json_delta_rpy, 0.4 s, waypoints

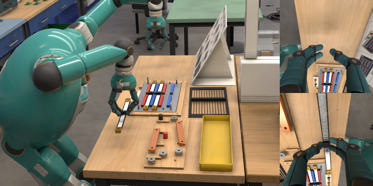R 353 -322 76, -7 0 -100, -100 4 7, 12, tips 0 -15 145, 12 15 147, -12 14 146. L 446 293 125, -1 1 -100, 100 -6 -1, 17, tips 0 17 146, 12 -16 147, -12 -17 147. Base. Camera 575 -1830 779, -10 92 -39, 100 8 -6

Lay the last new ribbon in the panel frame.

{"right": {"position": {"x": 72.6, "y": 142.6, "z": 1.0}, "rotation": {"roll": 0.0, "pitch": 0.2, "yaw": -1.1}, "grip": 0.00, "thumb": {"thumb_x": 0.0, "thumb_y": 13.4, "thumb_z": -5.5}, "index": {"index_x": 0.0, "index_y": -12.4, "index_z": -4.5}, "middle": {"middle_x": 0.0, "middle_y": -9.8, "middle_z": -3.6}}, "left": {"position": {"x": -0.2, "y": -0.1, "z": 0.1}, "rotation": {"roll": -0.1, "pitch": 0.0, "yaw": 0.0}, "index": {"index_x": 0.0, "index_y": 0.3, "index_z": 0.1}, "middle": {"middle_x": 0.0, "middle_y": 0.3, "middle_z": 0.1}}, "base": {"forward": 0.1, "left": 0.0, "turn_left": 0.0}}
